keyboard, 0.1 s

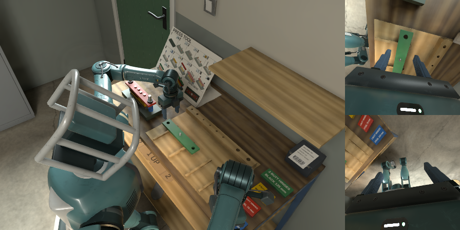R 137 718 322, 0 100 0, 14 0 -99, 110. L -6 927 933, 1 100 0, 81 -1 59, 61. Base. Camera 1055, 0 71 70, 100 0 0

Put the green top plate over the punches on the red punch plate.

L> d11 f10 s12
